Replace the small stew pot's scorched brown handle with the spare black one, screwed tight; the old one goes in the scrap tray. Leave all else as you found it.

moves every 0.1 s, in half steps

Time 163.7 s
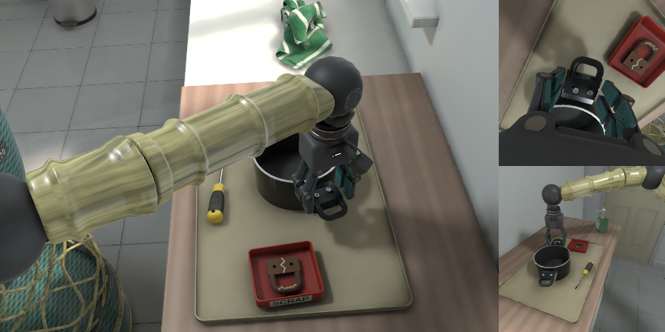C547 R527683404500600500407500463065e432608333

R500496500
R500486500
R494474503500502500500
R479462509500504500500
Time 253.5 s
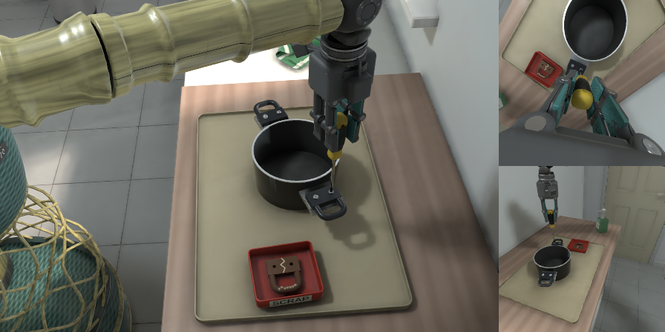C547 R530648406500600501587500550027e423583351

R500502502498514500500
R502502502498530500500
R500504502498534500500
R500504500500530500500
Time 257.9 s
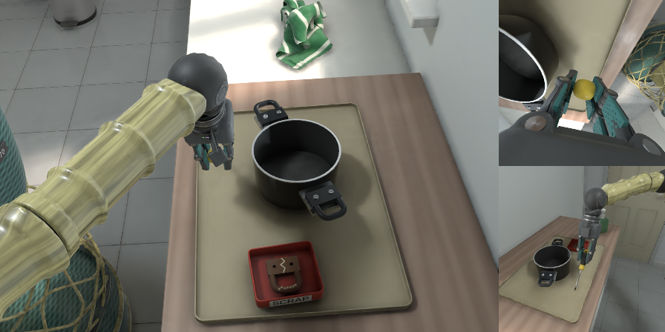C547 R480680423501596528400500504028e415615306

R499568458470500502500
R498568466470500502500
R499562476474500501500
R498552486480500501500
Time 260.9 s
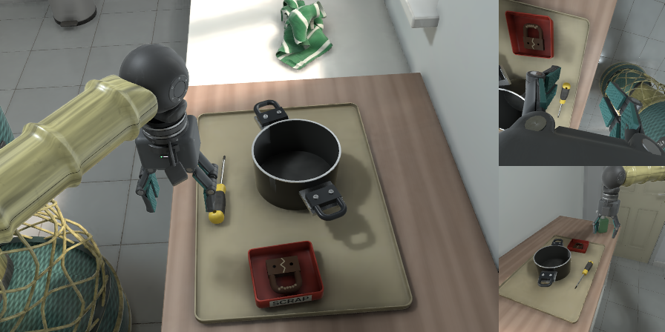C547 R468663387500600500400500504079e393605294

R500498500
hold
hold
hold
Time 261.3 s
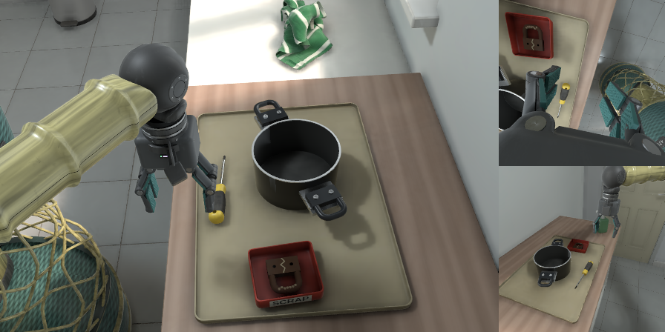C547 R468663387500600500400500504079e393604294

hold
hold
hold
hold
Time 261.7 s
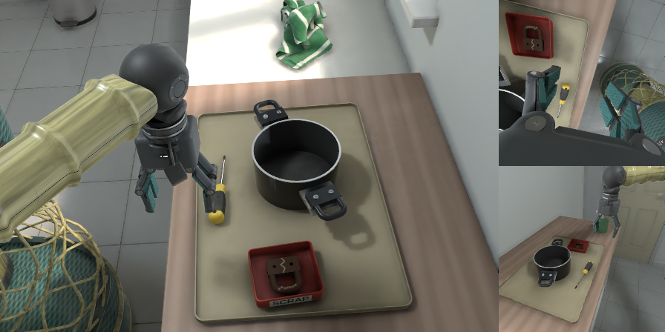C547 R468663387500600500400500504079e393604294

done
